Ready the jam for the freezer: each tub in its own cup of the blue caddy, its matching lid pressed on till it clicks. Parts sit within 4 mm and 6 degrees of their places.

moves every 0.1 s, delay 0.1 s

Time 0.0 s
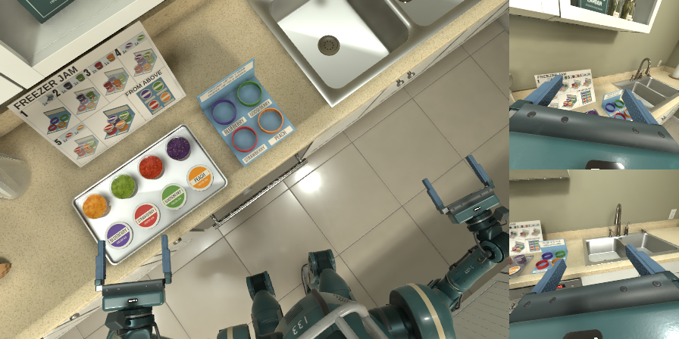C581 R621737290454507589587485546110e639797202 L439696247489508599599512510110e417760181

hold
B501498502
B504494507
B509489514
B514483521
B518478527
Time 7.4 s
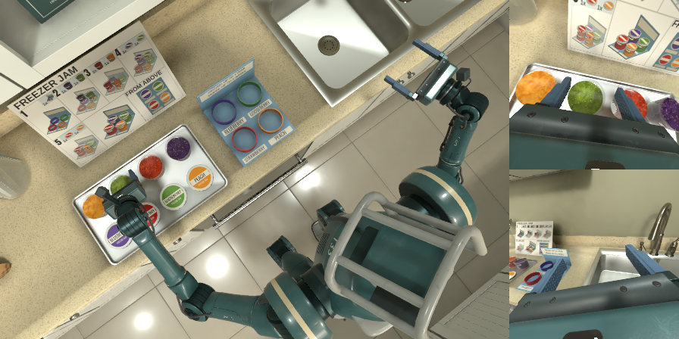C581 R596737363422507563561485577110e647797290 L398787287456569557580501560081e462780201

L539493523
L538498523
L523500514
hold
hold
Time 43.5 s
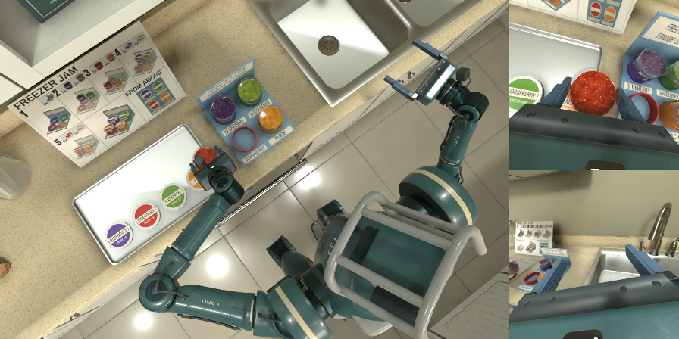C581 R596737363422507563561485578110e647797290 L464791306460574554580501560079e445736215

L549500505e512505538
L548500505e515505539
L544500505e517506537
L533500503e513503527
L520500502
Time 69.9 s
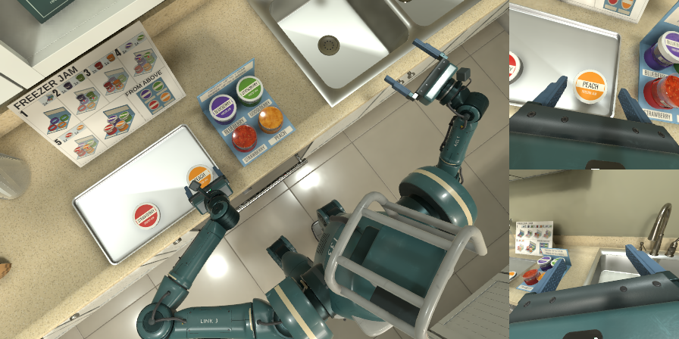C581 R596737363422507563561485578110e647797290 L459795289460574554581500559095e444737196

hold
L500500500
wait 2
L496512504
L493523508499500499500
L493525509
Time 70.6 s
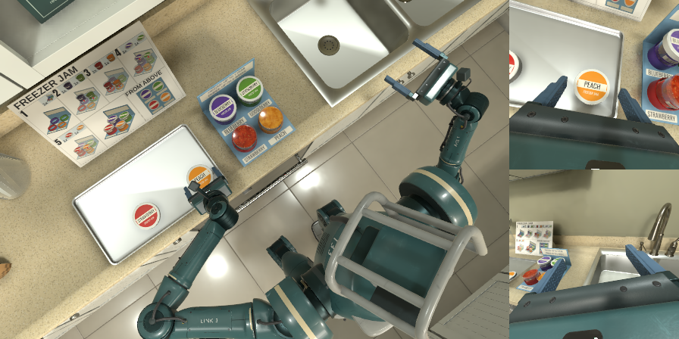C581 R596737363422507563561485578110e647797290 L457798290460575553581500559095e444738196

L495521507
L496517506
L497514505
L498508503
L499503500
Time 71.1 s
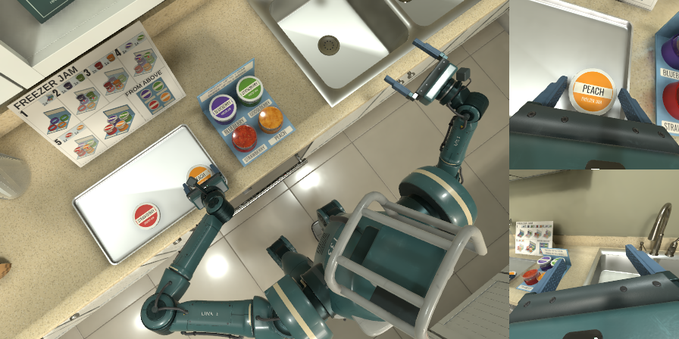C581 R596737363422507563561485578110e647797290 L455808293461575553581500559095e445743200

hold
L500500500
L500500500500500500483
hold
hold
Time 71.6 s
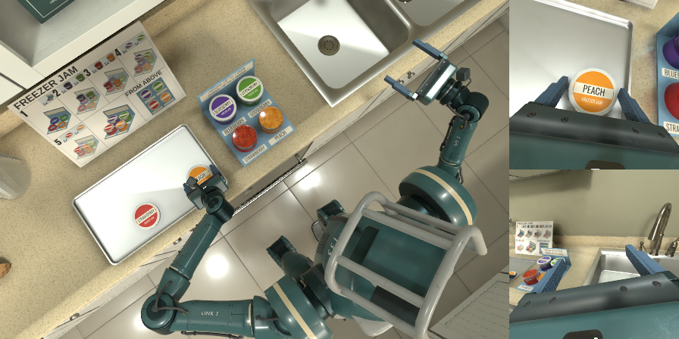C581 R596737363422507563561485578110e647797290 L455809293461575553581500559088e445743200

hold
hold
hold
L501487501e499492501
L504474503e498487502
L512471507e499490510
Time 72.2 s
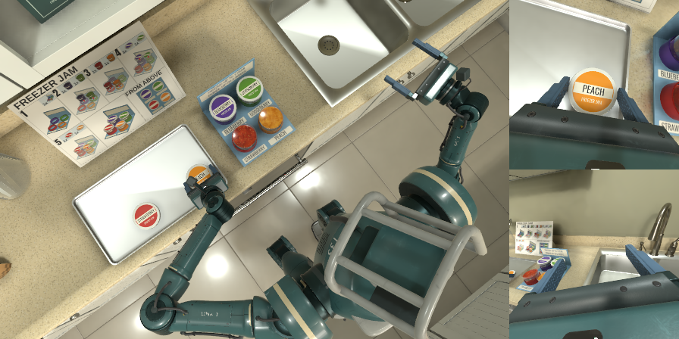C581 R596737363422507563561485578110e647797290 L455805293461575553581500559087e444742200

L522475513e500494521
L532480520e502496535
L540484524e505499545
L544487526e509501550
L544489527e514502552
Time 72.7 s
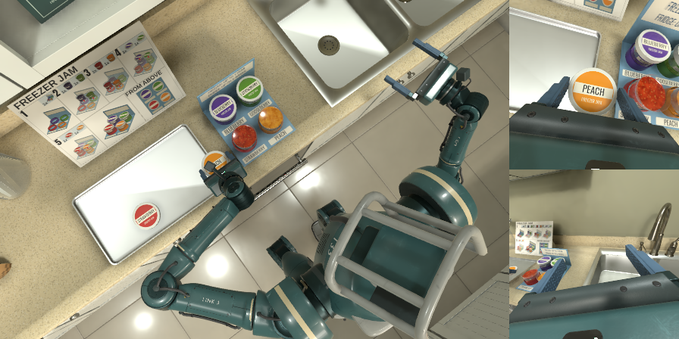C581 R596737363422507563561485577110e647797290 L471793303461575553581500559087e445738214

L544493527e519504552
L545495526e522502550
L545497526
L545498526
L544499526
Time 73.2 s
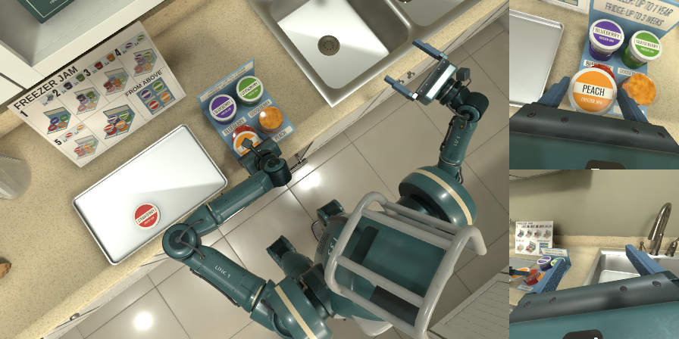C581 R596737363423507563561485577110e648797290 L496790318461575553580500560087e456740242

L541499524501500500500
L531499518
L520500512
L510500506500500500500
hold
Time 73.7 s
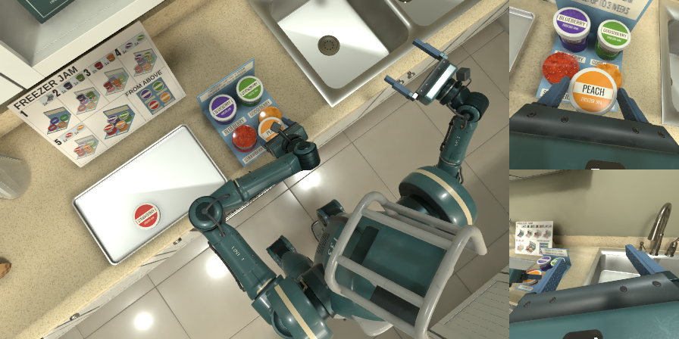C581 R596737363422507563561485577110e648797290 L513789329461575553580500560087e470742259

hold
L500500500
hold
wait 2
L498501513
L497502525
